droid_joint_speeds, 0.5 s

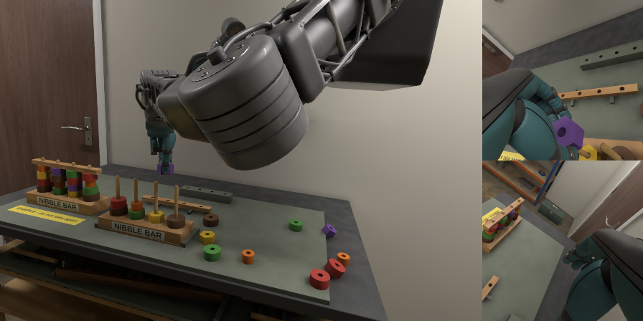R joints 33 24 -28 129 21 -111 39, 483 -147 403, 0 0 -100, 100 0 0, 96, tips 15 -12 123, 21 106 124, 4 106 125, -13 107 122. L joints 26 48 -47 115 57 -59 -9, 449 124 208, -1 0 -100, -54 84 0, 31, tips 14 -24 124, 24 -69 126, 6 -70 125, -11 -43 56. Torso joints 731. Base. Camera 94 735 400, 24 -94 -23, -96 -26 7

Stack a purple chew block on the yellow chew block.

[0.00, 0.00, 0.00, 0.00, 0.00, 0.00, 0.00, 0.00, 0.000, 0.000, 0.000, 0.000, 0.000, 0.000, 0.000, 0.000, 0.000, 0.000, 0.000, 0.000, 0.14, -0.14, -0.01, -0.21, 0.06, -0.06, -0.09, 0.83, 0.000, 0.000, 0.000, 0.000, 0.000, 0.000, 0.000, 0.000, 0.000, 0.000, 0.000, 0.000, 0.000, 0.000, 0.000, 0.000]
